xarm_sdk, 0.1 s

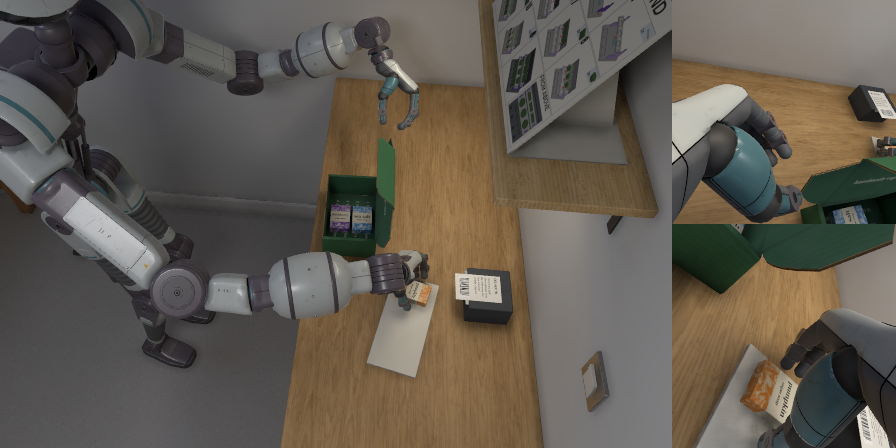R 901 -53 897, 33 -4 -94, 9 100 -1, 81, tips 22 7 153, 30 108 155, 5 109 155. L 738 368 1063, -3 -75 -66, -94 -21 28, 36, tips 21 -30 153, 30 -86 155, 6 -86 154. Base. Camera 916 -831 2220, -16 56 -81, 96 28 0
right.set_servo_cartesian([900.5, -52.5, 896.9, -179.6, 19.4, 174.8])
right.set_gripper_position(581)
right.move_thumb(21.7, 6.7, 153.5)
right.move_index(29.6, 107.8, 154.7)
right.move_middle(5.5, 108.9, 154.9)
left.set_servo_cartesian([738.4, 367.9, 1062.6, 156.7, -44.4, -60.4])
left.set_gripper_position(255)
left.move_thumb(21.4, -29.9, 153.3)
left.move_index(29.6, -85.9, 154.8)
left.move_middle(5.9, -86.3, 154.4)
base.move(0.0, 0.0, 0.0)

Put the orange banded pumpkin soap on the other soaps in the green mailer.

right.set_servo_cartesian([900.6, -52.5, 894.9, -179.6, 19.6, 174.8])
right.set_gripper_position(537)
right.move_thumb(21.7, 14.7, 153.5)
right.move_index(29.6, 102.8, 154.7)
right.move_middle(5.5, 106.9, 153.9)
left.set_servo_cartesian([738.0, 367.7, 1062.7, 156.7, -44.4, -60.4])
left.set_gripper_position(256)
left.move_thumb(21.3, -29.2, 153.0)
left.move_index(29.6, -86.1, 154.8)
left.move_middle(5.9, -86.3, 154.7)
base.move(-0.1, 0.0, 0.0)
